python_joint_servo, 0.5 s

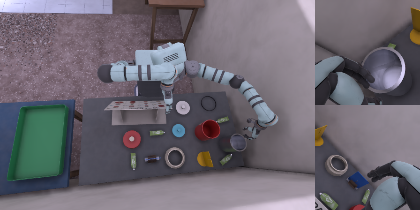R joints 155 52 -81 104 -110 113 -131, 405 -1 385, 0 0 -100, 100 0 0, 81, tips 13 -10 103, 18 89 104, 3 90 105. L joints 96 88 -62 58 128 -103 38, 579 530 225, -24 -12 -96, -95 -16 26, 26, tips 13 -20 104, 20 -58 105, 5 -58 106. Torso joints 145. Base. Camera 671 -156 1172, -31 12 -94, 9 99 10
right.servo_j([2.711, 0.903, -1.420, 1.817, -1.925, 1.972, -2.291])
right.gripper.move(0.081)
right.move_thumb(0.013, -0.010, 0.103)
right.move_index(0.018, 0.089, 0.104)
right.move_middle(0.003, 0.090, 0.105)
left.servo_j([1.676, 1.539, -1.090, 1.020, 2.238, -1.794, 0.663])
left.gripper.move(0.026)
left.move_thumb(0.013, -0.020, 0.104)
left.move_index(0.020, -0.058, 0.105)
left.move_middle(0.005, -0.058, 0.106)
torso.move(0.145)
base.move(0.000, 0.000, 0.000)

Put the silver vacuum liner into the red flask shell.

right.servo_j([2.714, 0.903, -1.420, 1.816, -1.924, 1.974, -2.293])
left.servo_j([1.775, 1.533, -1.238, 1.107, 2.099, -1.763, 1.311])
left.move_thumb(0.012, -0.020, 0.103)
